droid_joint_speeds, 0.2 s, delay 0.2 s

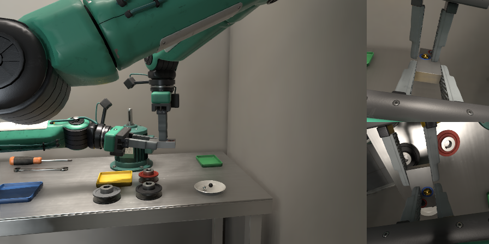R joints -17 117 6 115 109 -69 -53, 464 -467 152, 0 0 -100, 99 -17 0, 22. L joints 67 -15 -87 68 -46 20 -69, 460 -440 131, -17 -98 -13, -98 17 0, 36. Torso joints 611. Camera -313 -396 327, 97 -16 -18, -16 -99 0

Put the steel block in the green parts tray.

[0.22, -0.06, -0.10, 0.02, 0.01, -0.13, -0.05, 0.51, 0.00, 0.00, 0.00, 0.00, 0.00, 0.00, 0.00, 0.99, 0.000]
